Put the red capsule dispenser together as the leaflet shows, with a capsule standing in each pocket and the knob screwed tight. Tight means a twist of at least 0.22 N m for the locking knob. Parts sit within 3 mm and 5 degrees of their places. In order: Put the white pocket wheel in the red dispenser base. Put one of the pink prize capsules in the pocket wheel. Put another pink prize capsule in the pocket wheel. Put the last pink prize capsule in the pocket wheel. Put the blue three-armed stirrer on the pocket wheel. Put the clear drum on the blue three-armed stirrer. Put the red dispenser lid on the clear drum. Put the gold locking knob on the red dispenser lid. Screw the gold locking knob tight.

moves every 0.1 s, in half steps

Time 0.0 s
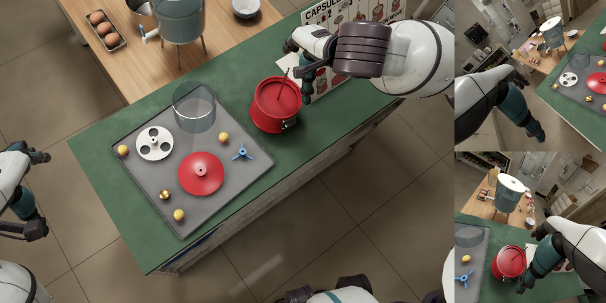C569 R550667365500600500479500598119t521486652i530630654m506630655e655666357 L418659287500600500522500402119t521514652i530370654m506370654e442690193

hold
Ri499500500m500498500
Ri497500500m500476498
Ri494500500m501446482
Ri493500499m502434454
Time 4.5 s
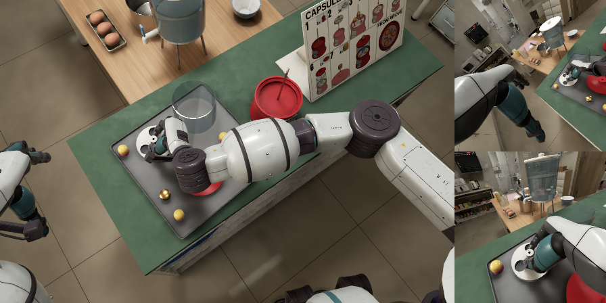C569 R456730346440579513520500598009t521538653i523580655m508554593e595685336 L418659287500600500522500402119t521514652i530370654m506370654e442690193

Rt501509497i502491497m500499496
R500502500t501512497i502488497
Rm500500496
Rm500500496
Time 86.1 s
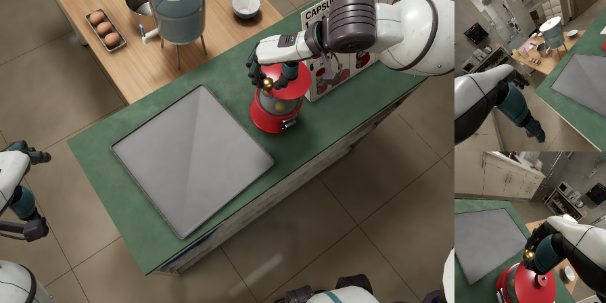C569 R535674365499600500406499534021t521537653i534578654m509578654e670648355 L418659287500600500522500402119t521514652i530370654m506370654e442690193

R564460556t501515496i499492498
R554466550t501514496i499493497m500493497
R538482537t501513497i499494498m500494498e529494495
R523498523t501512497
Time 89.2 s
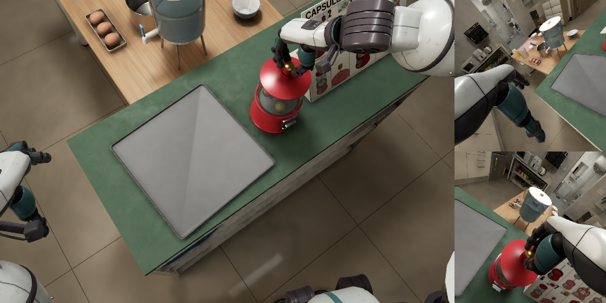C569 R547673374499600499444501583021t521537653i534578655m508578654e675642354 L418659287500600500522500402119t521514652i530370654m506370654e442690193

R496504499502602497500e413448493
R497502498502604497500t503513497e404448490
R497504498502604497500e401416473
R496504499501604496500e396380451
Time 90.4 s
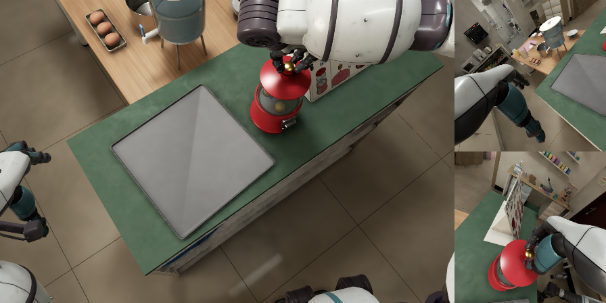C569 R546674374500600500594500534021t522538653i534578654m509579654e628608336 L418659287500600500522500402119t521514652i530370654m506370654e443690193

hold
R498502499500498500500t501507499i499496499m500496499
R498502499500492500500t500501500i500499500m500499500
R500502500500470500500t500499500i500501500m500501500
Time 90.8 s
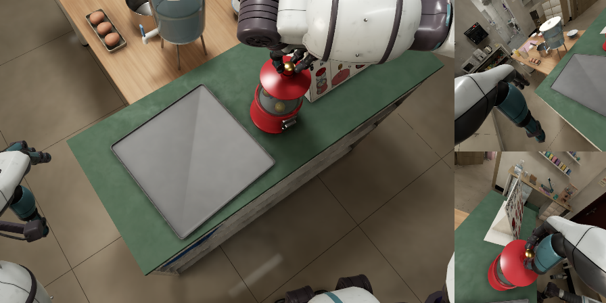C569 R546674374500600500593500536022t522537653i534579655m509579655e629608336 L418659287500600500522500402119t521514652i530370654m506370654e443690193

R501504498500446500500e542482501
R501504498499420502500t500499500i500501500m500501500
R501502498499400502500i500501500m500501500e590484512
R503500499499392502500t500497500i500503500m500503500
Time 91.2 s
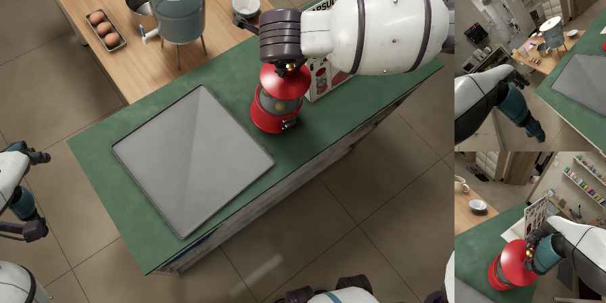C569 R546674374501600499560500580025t522536653i535581655m508581655e642605338 L418659287500600500522500402119t521514652i530370654m506370654e443690193

R503498499499392502500t500498500e621540539
R503500502501392503500m500503500
R504502505499392504500t500499500e622556530
R503500502498398503500i499501500
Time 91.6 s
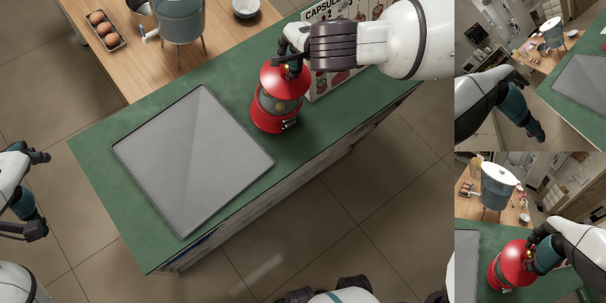C569 R547674374502600500483500599030t522534653i534583655m508584655e666614344 L418659287500600500522500402119t521514652i530370654m506370654e443690193

R503498499498404503500e592562520
R502498501498410503500t499499500m501500500
R501500503498416503500e558564517
R502502504497418505500
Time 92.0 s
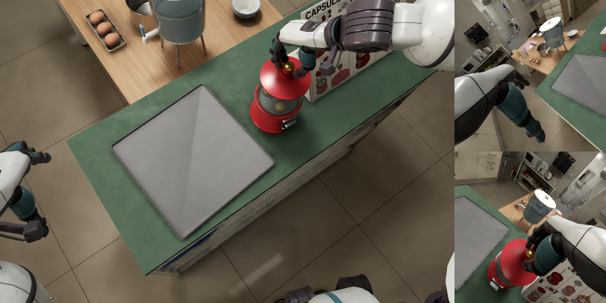C569 R547674374502600501425501566031t521533653i534584655m509584655e681626348 L418659287500600500522500402119t521514652i530370654m506370654e443690193

R502500504497420505500
R502500504496422502500e501570520
R499498504497422501500
R498500503497420501500e466560519
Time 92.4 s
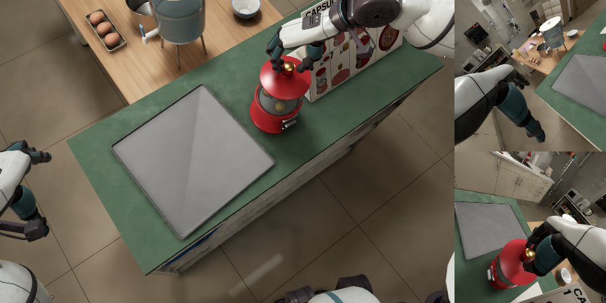C569 R547674375501600501401501512032t521532653i533584655m509584655e682641352 L419659287500600500522500402119t521514652i530370654m506370654e443690193

R498502503497418501500
R499500502497428501500
R499498502497444501500e451524509
R500498500497464501500
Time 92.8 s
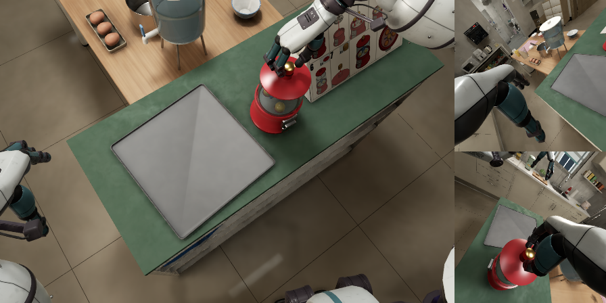C569 R547674375500600501408500461032t521532653i533584655m509584655e672650355 L418659288500600500522500402119t521513652i530370654m506370654e442690193

hold
hold
hold
Rm500499500
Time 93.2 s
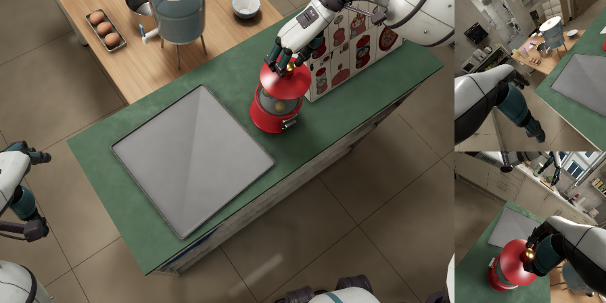C569 R547674375499600500411499455032t521532653i533584655m509584655e670651356 L418659287500600500522500402119t521514652i530370654m506370654e443690193

Rt500503500i500496500m500496500
R500500500t500504500i500495500m500494500
Rt500504500i500495500
Rt500503501i500499500
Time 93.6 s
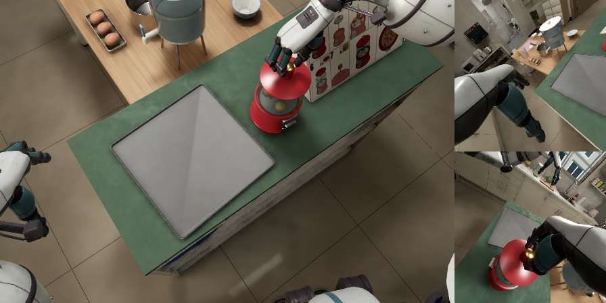C569 R547674375500600500411499455025t521535653i534581655m509580655e670651356 L418659287500600500522500402119t521514652i530370654m506370654e443689193

Rt500504499i500497499m499497499
Rt501511497i499493498m499494497
R500500500501516498500t502516495i499491497m499492496
R500500500501542498500t501513496m500494497
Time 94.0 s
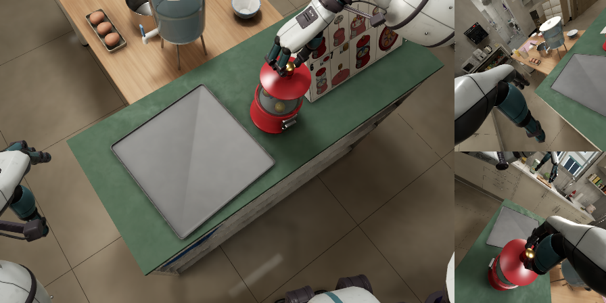C569 R547674375501600500407501463021t521537653i534579654m509577653e671650355 L418659287500600500522500402119t521514652i530370654m506370654e443690193

R501500498500564500500t501513496i499491498m500494498
R501500498502576501500e559450484
R501500498502578501500t502515496i498491498
R501500498502578501500t503515496
